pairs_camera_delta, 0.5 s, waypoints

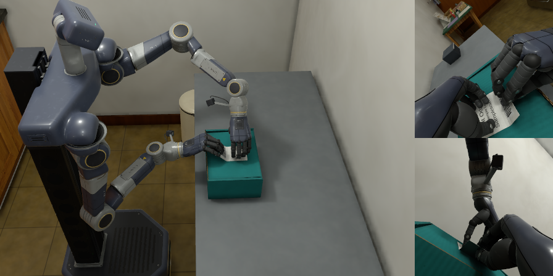R 47 39 1575, 88 32 34, 47 -65 -60, 0, tips 15 38 125, 21 51 126, 4 52 125, -13 52 121, -28 49 109. L 102 47 1581, 0 73 69, -6 -69 72, 29, tips 16 -25 124, 22 -69 125, 4 -69 125, -12 -69 121, -27 -72 109. Base. Camera 2044, 0 -72 -69

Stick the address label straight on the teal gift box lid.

R: position x=-4 y=-4 z=-3 rotation rx=+0.0 ry=-1.2 rz=+0.8 grip=+7 thumb thumb_x=+0 thumb_y=-6 thumb_z=+0 index index_x=+1 index_y=+8 index_z=+0 middle middle_x=+0 middle_y=+7 middle_z=+0 ring ring_x=+0 ring_y=+7 ring_z=+0 little little_x=-1 little_y=+8 little_z=+0 | L: position x=-1 y=+2 z=+3 rotation rx=+0.0 ry=+0.1 rz=+0.1 grip=-5 thumb thumb_x=-1 thumb_y=-6 thumb_z=+0 index index_x=-1 index_y=+1 index_z=+0 middle middle_x=+0 middle_y=+1 middle_z=+0 ring ring_x=+0 ring_y=+0 ring_z=+0 little little_x=+0 little_y=+0 little_z=+0 | base forward=+0 left=+0 turn_left=+0.0
